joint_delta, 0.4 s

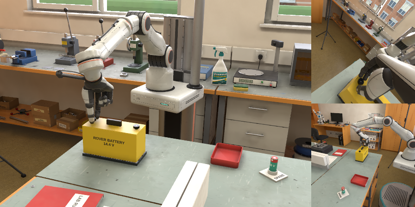R joints -10 50 59 -63 135 111, 645 33 160, 1 -1 -100, -87 -49 0, 27, tips 21 42 177, 34 90 178, 9 91 178, -14 57 89, -30 56 83. Torso joints 525. Base. Camera 1651 927 686, -81 -48 -33, -52 85 2

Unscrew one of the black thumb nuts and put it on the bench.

R586549418676577804499t500503500i500499501m500497500r500500504l500500501 B500500500
